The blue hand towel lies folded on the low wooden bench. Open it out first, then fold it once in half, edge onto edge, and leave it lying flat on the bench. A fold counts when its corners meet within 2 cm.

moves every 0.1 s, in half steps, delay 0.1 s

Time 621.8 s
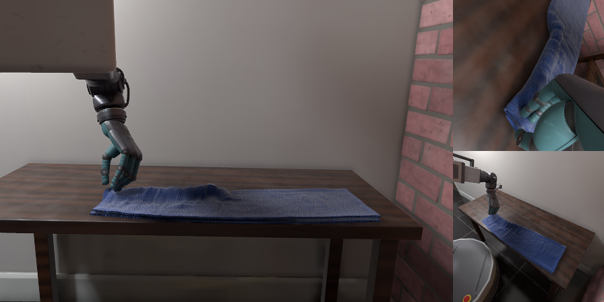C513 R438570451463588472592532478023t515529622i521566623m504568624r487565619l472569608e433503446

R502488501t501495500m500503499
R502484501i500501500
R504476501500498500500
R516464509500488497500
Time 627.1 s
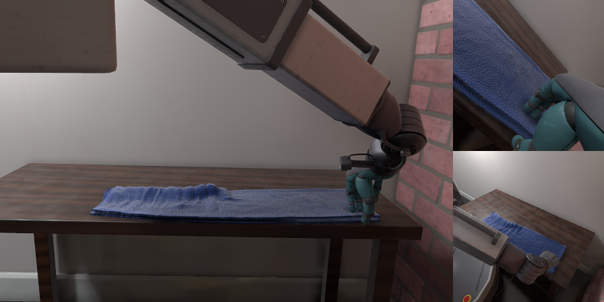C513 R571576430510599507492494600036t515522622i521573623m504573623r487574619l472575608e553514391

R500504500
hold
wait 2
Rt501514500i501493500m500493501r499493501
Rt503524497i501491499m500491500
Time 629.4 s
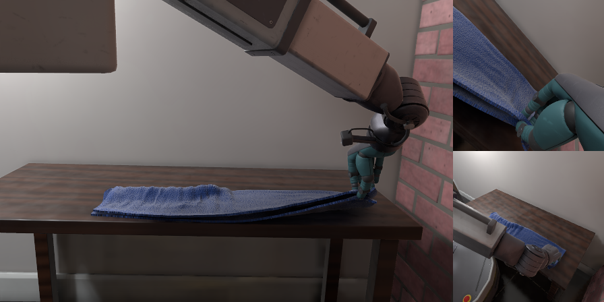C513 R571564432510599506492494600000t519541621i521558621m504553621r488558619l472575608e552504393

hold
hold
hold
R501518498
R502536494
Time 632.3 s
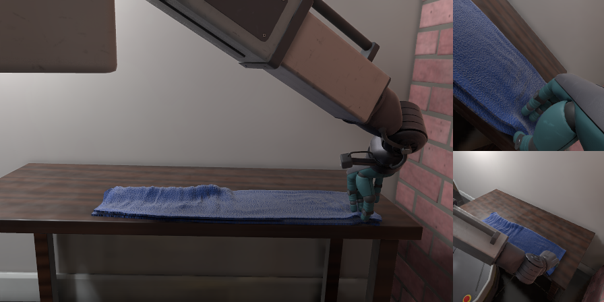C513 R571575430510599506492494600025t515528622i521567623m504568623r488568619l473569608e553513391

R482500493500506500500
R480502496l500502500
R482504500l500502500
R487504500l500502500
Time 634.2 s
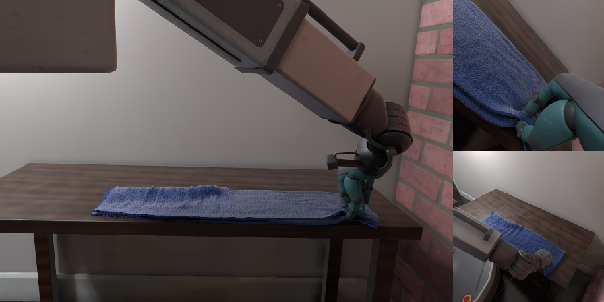C513 R566575429510599506495495600001t518542621i522559622m504556622r487560620l473575608e547514390

R501460508
R501446514
R500448516
R501466511
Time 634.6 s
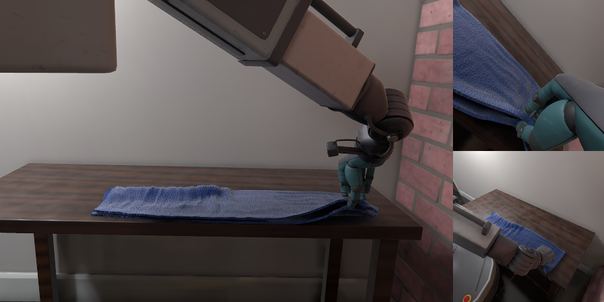C513 R566569430510599506495495600000t518542621i522559622m504555622r487560620l473575608e546508391

R500488506i498490497
hold
hold
hold
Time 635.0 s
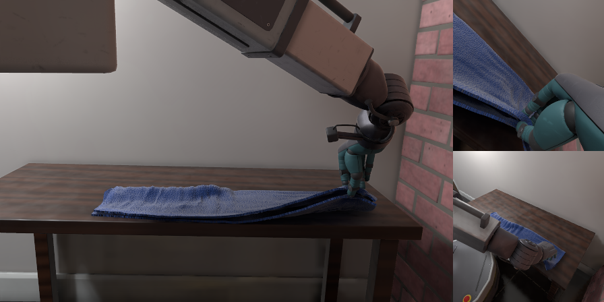C513 R566564432510599506495495600000t518541621i521558622m504555622r487560620l473575608e546504392

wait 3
R501518496
R501534490
R502544488
R502544488
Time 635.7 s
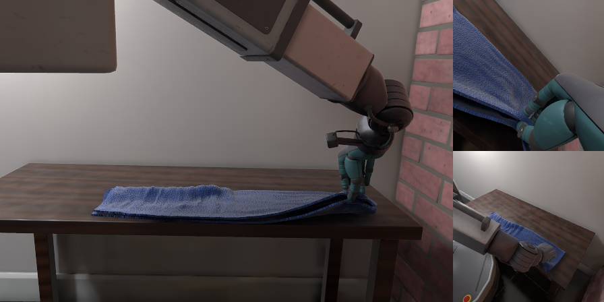C513 R566567431510599506495495600000t518541621i521558622m504555622r487560620l473575608e546507391

R501536490
R501526493
R500514497
hold
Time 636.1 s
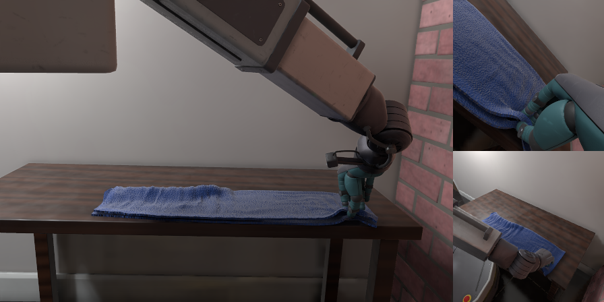C513 R566575429510599506495494600000t518541621i521558622m504555622r487560620l473575608e547513390

R500502500
hold
Rt497492501i500503501m500506501r500501500l499490501
Rt497487501i500507501m500512501r500505500l499494500
Rt497482501i500512502m500516501r500508500l500499500
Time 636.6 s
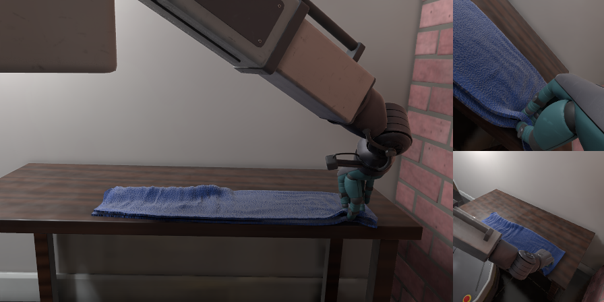C513 R566576429510599506495495600002t517540621i521559622m504556622r487561620l472573608e547514390

Rt499485500i499515500m500518499r500508499l501505500
Rt500492500i499515499m500516499r500508500l501506499
Ri499511498m500508499r500506500
Ri500507498m500498501
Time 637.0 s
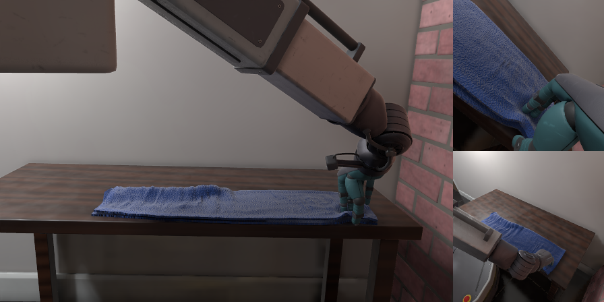C513 R566576428510599506495495600038t515522622i520574624m504577622r487570619l473573608e547514390

R503500500i500503499m500494501
R503496500t500501500i501497501
R500490500i501494501m500497500
R502482501500498500500i501494501
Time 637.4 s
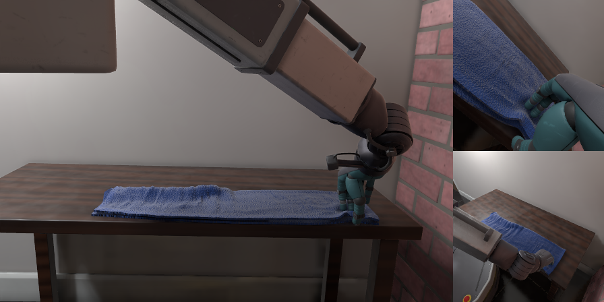C513 R566575428510599506495495600040t515521622i520579622m504575623r487574620l473575608e547514390

R507474504501486498500
R515470504500472497500i500498500
R520476504501460496500
R525484505503452497500
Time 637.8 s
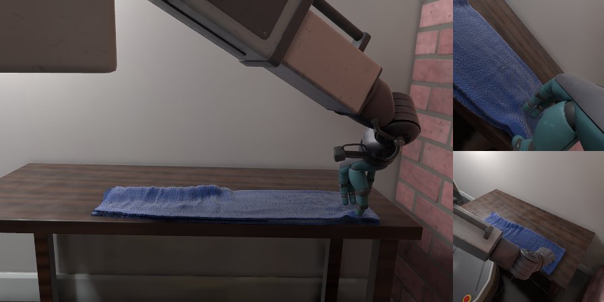C513 R567570429511599507486494599036t515522622i521573623m504573623r487574620l473575608e550510390

R527494505503446497500
R529500506503446497500
R527504505503446497500
R527504505504444498500
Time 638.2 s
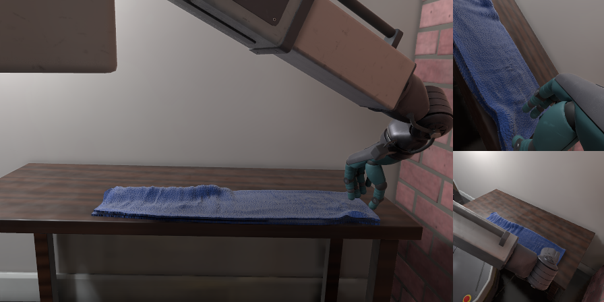C513 R573568430510599513451494587036t515522622i521573623m504573623r487574620l473575608e564509393

R529504506504444498500
R529504506503446497500
R526504506503448497500
R525504505503450497500
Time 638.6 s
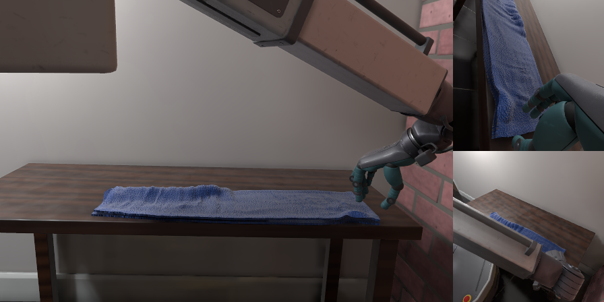C513 R578569431505598519420493560036t515522622i521573623m504573623r487574620l473575608e579511400

R523502504501458498500
R517502504501468498500
R509502502501482498500
hold
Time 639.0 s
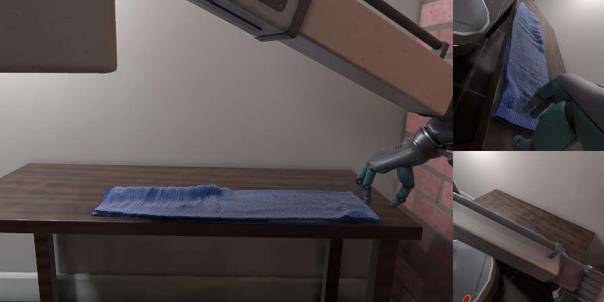C513 R582570432501598522406493533036t515522622i521573623m504573623r487574620l473575608e589512407

hold
hold
R496510505500490500500
R492522506500482500500
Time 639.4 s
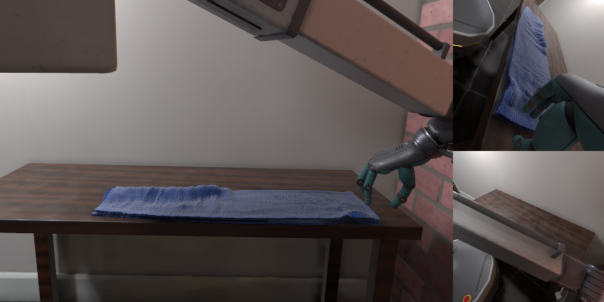C513 R583570432500598522405494530036t515522622i521573623m504573623r487574620l473575608e589512408

R494528508499484502500
R497526503500492500500
R500516500
hold
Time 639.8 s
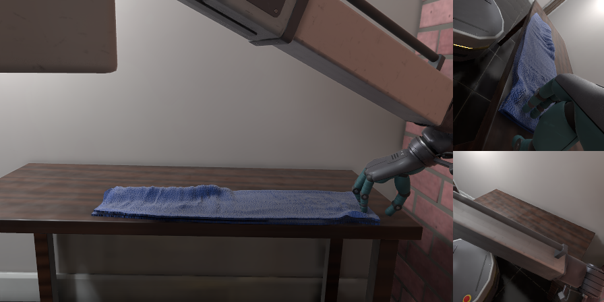C513 R581575434498598522402493520036t515522622i521573623m504573623r487574620l473575608e590516411

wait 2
Rt502514500i500493500m499493501r500491501
Rt504524497i501492500
Rt504524496i501491499m500492501r500490500
Ri500488498m501490499r500494499
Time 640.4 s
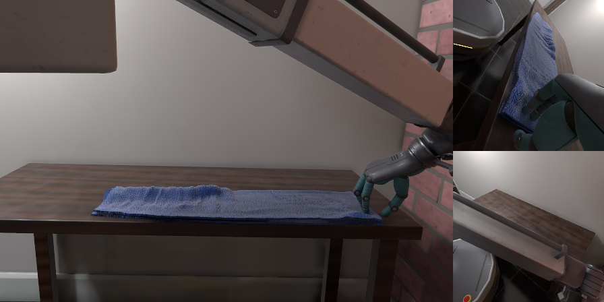C513 R581575433498598522402494520018t517534622i521568623m503568624r487567621l473575608e590517411

Ri499488497m501489498r500496499
Ri499489497m500489497
Ri499488497
hold
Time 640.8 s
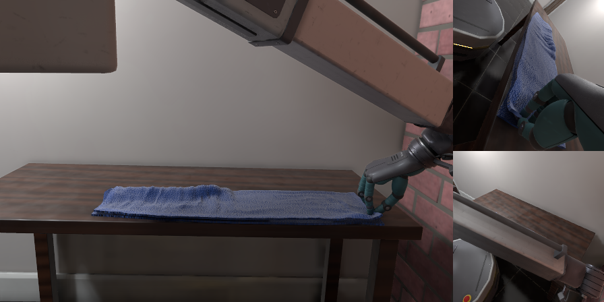C513 R581575433498598522402494520000t519546619i522560622m504556622r487561620l473575608e590517411

Ri499489496
hold
hold
R500488503
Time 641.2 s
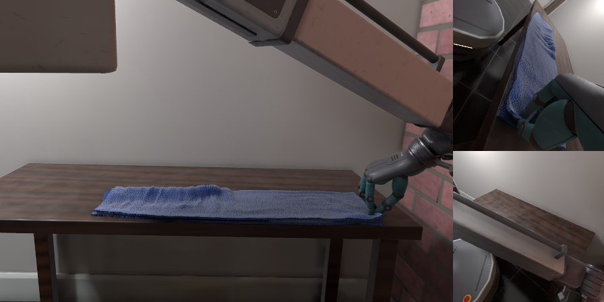C513 R581575433498598522402494520000t518545620i522559622m504552621r487561620l473575608e590517411

R498474506
R495462509
R493458512
R491462514
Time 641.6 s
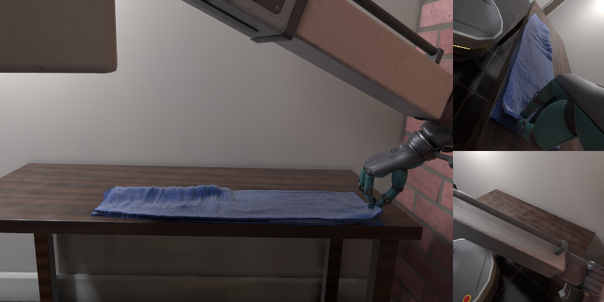C513 R581571434498598522402494521000t518545620i522559621m504552621r487561620l473575608e589513412

R491468514
R495480509
hold
hold
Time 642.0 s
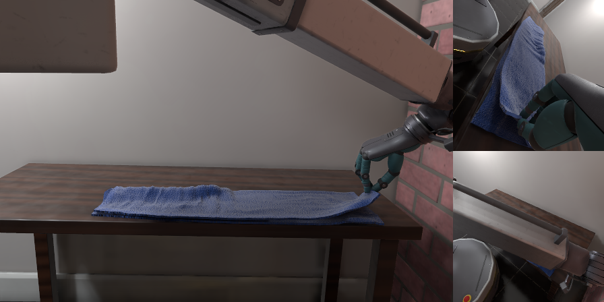C513 R579564437498598522402494520000t518545620i522559621m504552621r487561620l473575608e587507414

hold
R491480516499514502500
R481456531496528502500
R472438542494540500500
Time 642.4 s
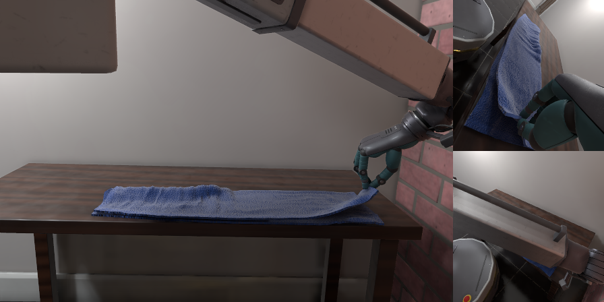C513 R578561439499598521404493527000t518545620i522559621m504552621r487561620l473575608e587506414

R469430550496546502500i499490497
R469436555499550502500
R472450558499554502500
R474464559497556503500
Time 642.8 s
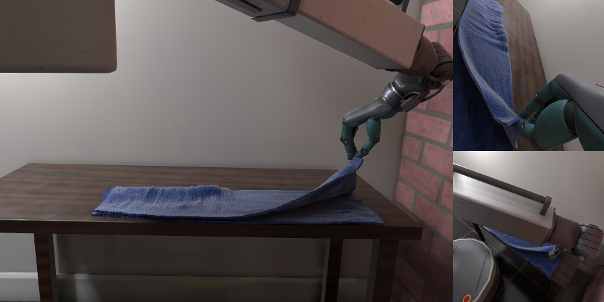C513 R572548449505598517418494557000t518544620i521558621m504552621r487561620l473575608e576493416

R475472560499556504500
R478476563500556503500
R478478563500556503500t501505498
R483488567500556503500
